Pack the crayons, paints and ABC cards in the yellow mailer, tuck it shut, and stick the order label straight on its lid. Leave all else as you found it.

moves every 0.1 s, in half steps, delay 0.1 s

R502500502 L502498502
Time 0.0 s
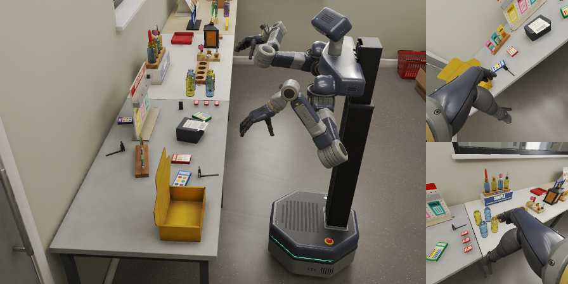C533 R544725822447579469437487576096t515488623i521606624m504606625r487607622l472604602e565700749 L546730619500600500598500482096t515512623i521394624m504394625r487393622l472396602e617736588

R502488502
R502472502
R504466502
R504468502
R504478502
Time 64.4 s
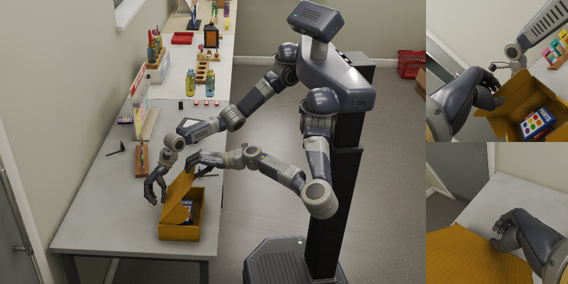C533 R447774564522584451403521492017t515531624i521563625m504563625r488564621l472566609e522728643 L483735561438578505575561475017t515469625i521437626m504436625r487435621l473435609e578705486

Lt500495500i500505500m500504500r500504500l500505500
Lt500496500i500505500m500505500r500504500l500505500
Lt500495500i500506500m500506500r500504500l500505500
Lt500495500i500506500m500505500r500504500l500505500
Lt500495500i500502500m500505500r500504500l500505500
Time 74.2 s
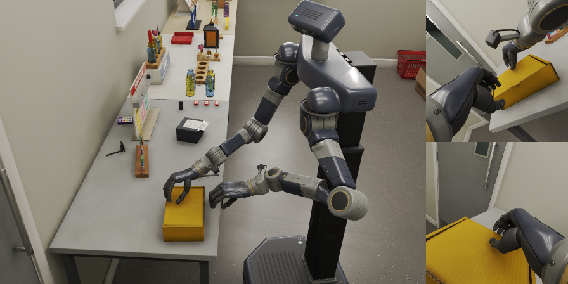C533 R463771563467582453412455485018t516531624i521563625m504563625r488564621l472566609e547751655 L505765550450587500587550499032t515477624i521429626m504429625r487430622l473427609e600712489

hold
R500512502 L498498500
R500496502t496490501 L495498490500508500500
R501478506502502500500t496486501i500503500m500504500r500503500l500504500e490496505 L490496479500520500500
R506466520505508506500 L481494468500534500500
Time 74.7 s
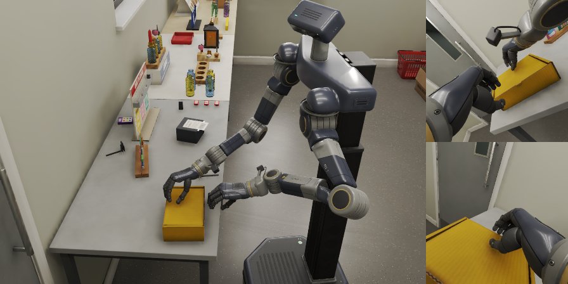C533 R462770563467582454411456485026t513523625i521564625m504563625r488565621l472566609e547750656 L503765547450587504586550493032t515477624i521429626m504429625r487430622l473427609e601707487

R516464537507514511500t501498500 L469492465500544502500
R526480564512524517500t503506499 L453494466500550500500
R532494587516534525500t503508499 L435496472500554498500
R536500601517538529500 L414498482500556498500
R534502607517538529500t501503500 L401498491500556500500
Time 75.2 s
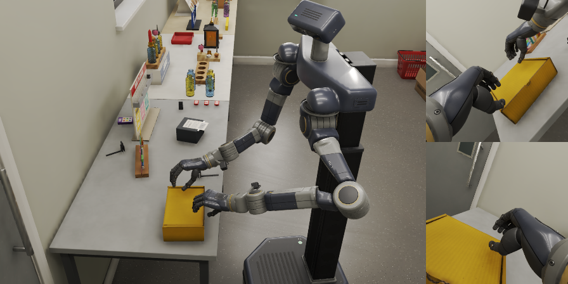C533 R469765582443578475419441500027t515525624i521566625m504567625r488567621l472570609e562756660 L487763539458587526574549454032t515477624i521429626m504429625r487430622l473427609e597711488

R535504611516536525500 L401488495502554500500
R535504611516530521500t500501500 L409478493502550500500
R537504613514526519500 L427468491500542502500
R537504613512522517500 L447466491500534502500
R537502613509520515500 L467470491500526500500
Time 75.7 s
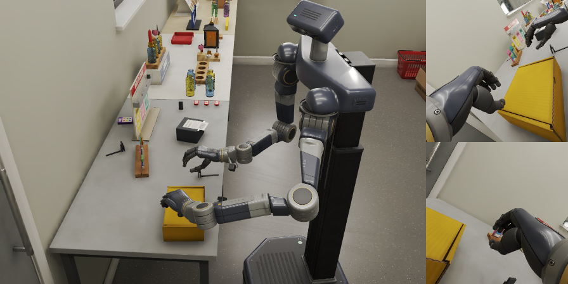C533 R477765614426567503434426511025t515527624i521566625m504567625r488567621l472570609e588757666 L465758537473586542547550427032t515477624i521429626m504429625r487430622l473427609e563712493

R535502613507518513500 L479478494498518500500
R533504613507514509500 L490488497
R533504613507512509500 L498496500500502500500
R535502613505512510500
R535502613505510508500 L502498502
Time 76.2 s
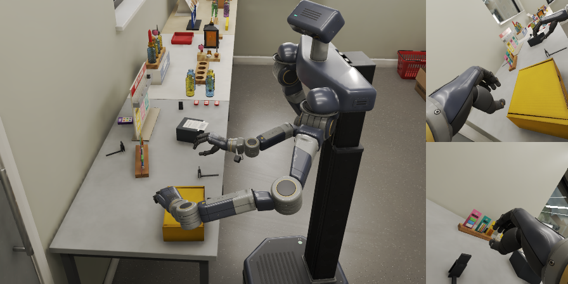C533 R485766643421559516443419515025t515527624i521566625m504567625r488567621l472570609e608751668 L462755536477587544540550423032t515477624i521429626m504429625r487430622l473427609e556709495

R533502613505510506500
R533502613503508506500e544470518
R533502615502506504500
R533502615502506504500
R533502611502506504500
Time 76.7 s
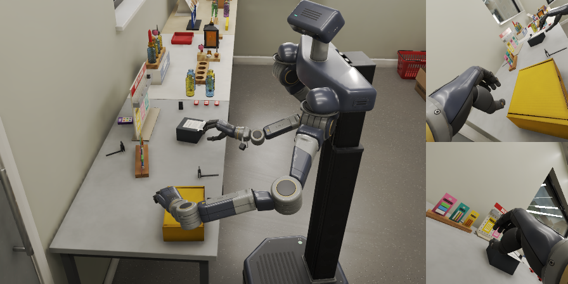C533 R495766677420554524448416515025t515527624i521566625m504567625r488567621l472570609e624741676 L462755536477587544540550423032t515477624i521429626m504429625r487430622l473427609e556709495

R533502609e522468540
R529500596e518470536
R524500578500502502500
R517500557
R512500539
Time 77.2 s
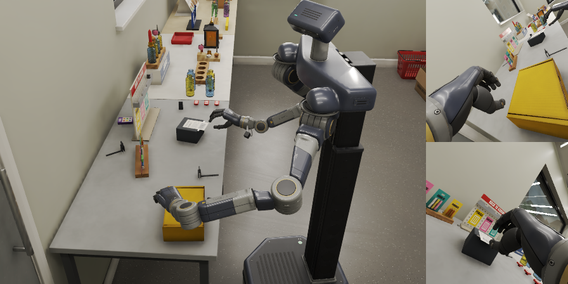C533 R502766701419553526449415515025t515527624i521566625m504567625r488567621l472570609e628733688 L462755536477587544540550423032t515477624i521429626m504429625r487430622l473427609e556709495

R508500519
R505502506
R502500502
hold
hold
hold
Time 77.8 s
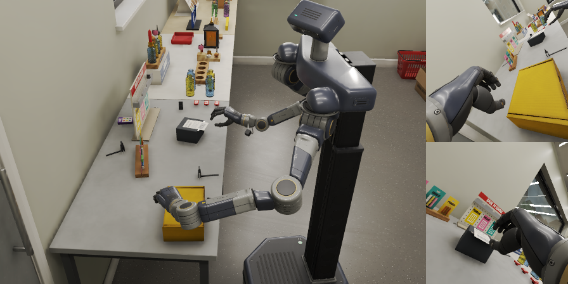C533 R503766703419553526449415516025t515527624i521566625m504567625r488567621l472570609e629732689 L462755536477587544540550423032t515477624i521429626m504429625r487430622l473427609e556709495

R502500500
R502502498 L504498502
hold
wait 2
R490514505t500503500i500499500r500499500l500499500
R479528508t500505499i500498500m500499500e470518521
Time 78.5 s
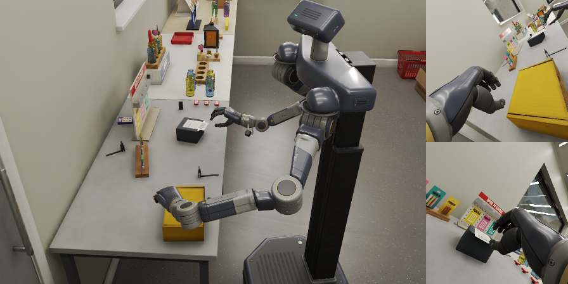C533 R502768703419553526449415516024t515527624i521566625m504567625r488567621l472569609e627733689 L462754536477587544540550423032t515477624i521429626m504429625r487430622l473427609e556709495

R471532511t500502500i500499500e464522522
R467530511i500499500m500498500r500498500l501498500
R469522511t500502500i500498500m500499500
R471514511t500499500i500499500m500499500
R475508510m500499500 L502498500
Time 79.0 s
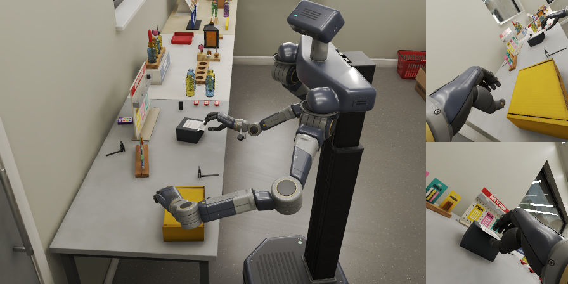C533 R493775706419553526449415516019t515531624i521564625m504565625r488565621l473567609e618739693 L462755536477587544540550423032t515477624i521429626m504429625r487430622l473427609e556709495

R479504508t500499500
R488500505
hold
hold
Rt500503500i500496500m500496500r500496500l500496500
Rt500504500i500495500r500495500l500495500
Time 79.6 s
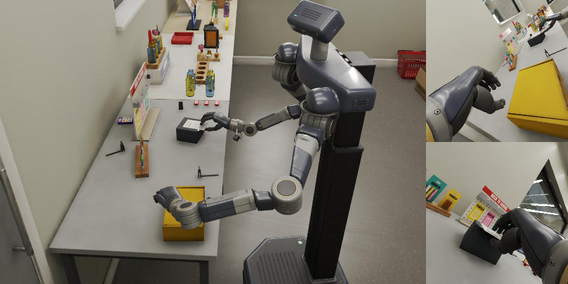C533 R490775707419553526449415516020t515529624i521564625m504564625r488565621l473567609e615740693 L462754536477587544540550423032t515477624i521429626m504429625r487430622l473427609e556709495

R500500500t500504500i500495500m500495500l500495500
Rt500504500i500495500m500495500r500495500l500495500
Rt500504500i500495500m500495500r500495500l500495500
Ri500495500m500495500r500495500l500495500
Rt500504500i500494500m500495500r500495500l500495500
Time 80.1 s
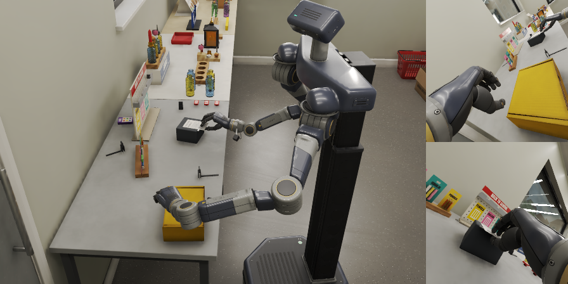C533 R489776707419553526449415516005t515536624i521555626m504556625r488556622l473558609e615741693 L462754536477587544540550423032t515477624i521429626m504429625r487430622l473427609e556709495

Rt500504500i500495500m500495500r500495500l500495500
Rt500505500i500499499m500499500
Rt500502499i499496499m500499499r500495500l500495500
Rt500505498i499495498m500498498r500495500l500495500
Rr500499499
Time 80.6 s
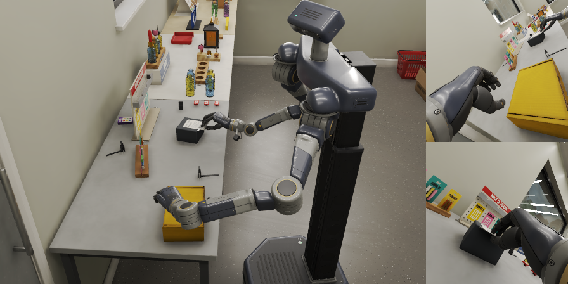C533 R490775707419553526450415516003t515536625i521553626m504554625r488550622l472551610e615741693 L462755536477587544540550423032t515477624i521429626m504429625r487430622l473427609e556709495

Rr500498499
Rm500499500
Rt501505499r500499500
hold
Rr500498499
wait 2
R508488499 L506498501
R516472496 L510498501500498500500
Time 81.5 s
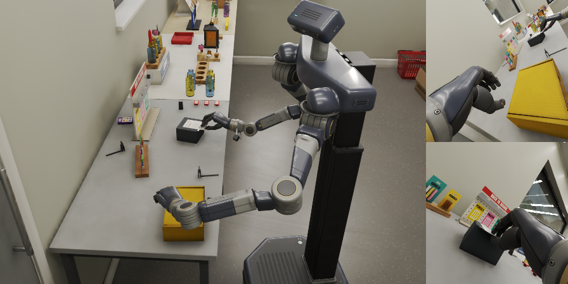C533 R490775707419553526450415516002t515537624i521553626m504553625r487550622l472549609e615741693 L462755536477587544540550423032t515477624i521429626m504429625r487430622l473427609e556709495

R524462494 L510498499
R527452493t500503499
R531440489e540478482
R533430485e546474474
R527432465t500502499
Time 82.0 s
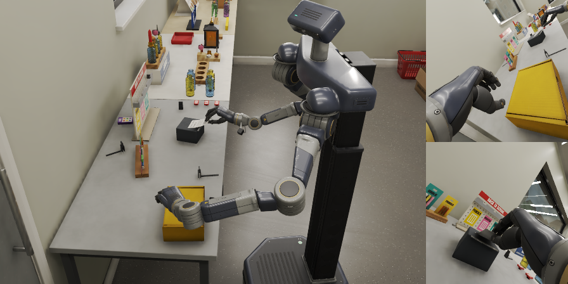C533 R495764705419553526449415516000t515539624i521551625m504553625r487549621l472549609e624736691 L464754536477587544541550424032t515477624i521429626m504429625r487430622l473427609e558709494

R514444440500498500500
R494466416
R476484398500498500500e484538433
R469494390500496500500e474542436
R467498389i500499500
